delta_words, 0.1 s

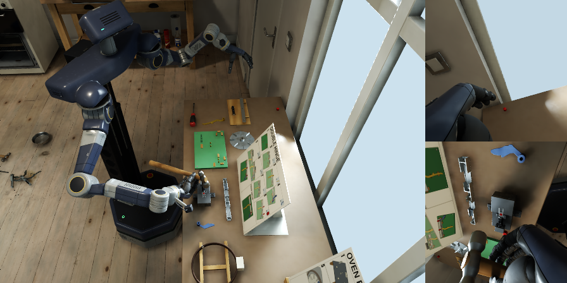R -73 1052 754, 50 -5 86, 3 100 4, 17, tips 6 31 123, 21 62 125, 5 65 126, -12 69 123, -28 60 108. L 145 905 1349, 19 94 -30, -97 12 -23, 96, tips 15 12 123, 21 -106 124, 4 -106 125, -13 -107 122, -28 -104 102. Base. Camera 2077, 0 74 68, 100 0 0

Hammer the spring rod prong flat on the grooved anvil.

R left 4 up 12 away 2 tipaway 1 close 14t511527491i499487496m500489496r499494498l500500500 L left 2 up 1 away 1 tipaway 0 B500500500
